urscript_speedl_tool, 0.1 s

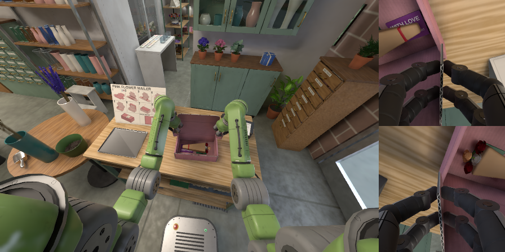R 184 594 460, -4 96 29, -96 5 -27, 0, tips 18 -8 146, 18 5 147, -18 7 146, -18 -7 146. L -85 592 485, 9 96 28, -90 -5 44, 0, tips 19 6 146, 18 -7 146, -18 -7 146, -18 6 146. Base. Camera 773, 0 76 65, 100 0 0

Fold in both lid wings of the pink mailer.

speedl(in_tool([0.027, 0.030, -0.001, 0.16, -0.25, 0.63]), a=5) # right
rq_move(255) # right
set_thumb([0.000, 0.000, 0.000]) # right
set_index([0.000, 0.000, 0.000]) # right
set_middle([0.000, 0.000, 0.000]) # right
set_ring([0.000, 0.000, 0.000]) # right
speedl(in_tool([0.028, -0.025, 0.003, -0.18, -0.24, -0.65]), a=5) # left
rq_move(254) # left
set_thumb([0.000, 0.000, 0.000]) # left
set_index([0.000, 0.000, 0.000]) # left
set_middle([0.000, 0.000, 0.000]) # left
set_ring([0.000, 0.000, 0.000]) # left
set_base([0.000, 0.000, 0.00])
